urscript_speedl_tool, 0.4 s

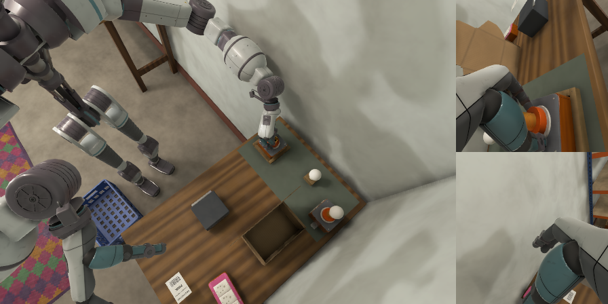R -173 544 -67, 76 62 -21, -42 21 -88, 119, tips 21 -14 152, 30 130 154, 6 130 155. L 201 1009 447, 42 89 -16, 36 0 93, 31, tips 24 -22 154, 22 -92 155, 9 -55 79. Base. Camera 1083, 0 93 36, 100 0 0

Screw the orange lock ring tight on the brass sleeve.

speedl(in_tool([0.000, 0.000, 0.000, 0.00, 0.00, 0.00]), a=5) # right
rq_move(0) # right
set_thumb([0.000, 0.000, 0.000]) # right
set_index([0.000, 0.000, 0.000]) # right
set_middle([0.000, 0.000, 0.000]) # right
speedl(in_tool([0.000, 0.002, 0.000, -0.01, -0.02, -0.01]), a=5) # left
rq_move(185) # left
set_thumb([0.006, 0.039, 0.005]) # left
set_index([-0.005, -0.036, 0.005]) # left
set_middle([0.000, 0.000, 0.000]) # left
set_base([0.000, 0.000, 0.000])
